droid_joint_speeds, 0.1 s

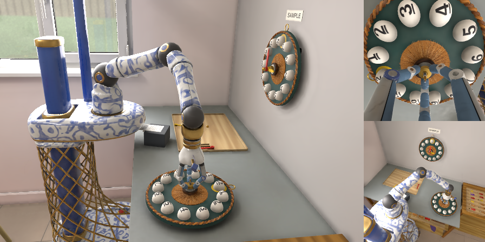R joints 24 65 -48 81 53 55 128, 396 -443 76, 1 -4 -100, -85 53 -3, 23, tips 0 -18 146, 18 10 147, -16 10 146. Torso joints 583. Base. Camera 258 -1267 660, 11 92 -38, 99 -11 3

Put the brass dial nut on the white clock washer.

[0.00, 0.00, 0.00, 0.00, 0.00, 0.00, 0.00, 0.83, 0.000, -0.018, 0.003, 0.016, 0.013, 0.005, -0.017, 0.000, 0.003, 0.000, 0.000, 0.000, 0.00]
